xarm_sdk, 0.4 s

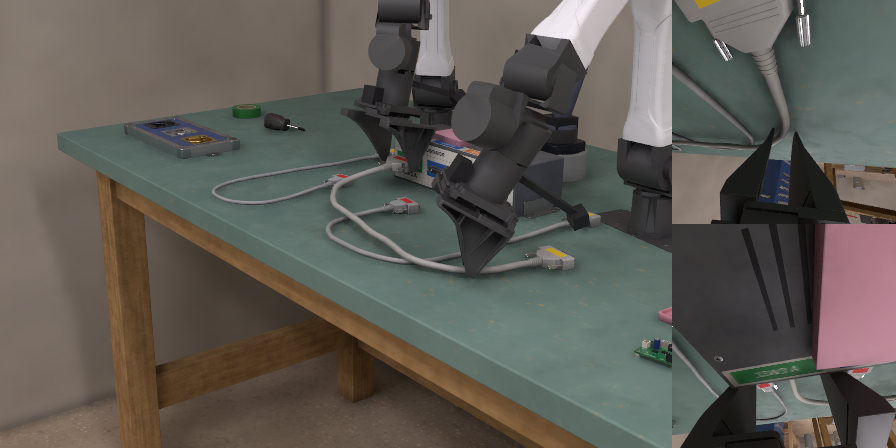R 266 -66 843, 22 3 -97, -18 98 -1, 75. L 379 331 817, 43 -27 -86, 41 91 -9, 25. Camera 1007 1278 1261, -40 -86 -33, -91 42 -1
right.set_servo_cartesian([266.5, -65.7, 842.7, -179.6, 12.9, -169.7])
right.set_gripper_position(850)
left.set_servo_cartesian([379.0, 331.0, 817.0, -174.3, 30.0, 158.7])
left.set_gripper_position(281)

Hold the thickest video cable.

right.set_servo_cartesian([282.0, -72.2, 878.8, -180.0, 13.9, -166.9])
left.set_servo_cartesian([368.0, 338.3, 855.3, -174.9, 30.7, 158.6])
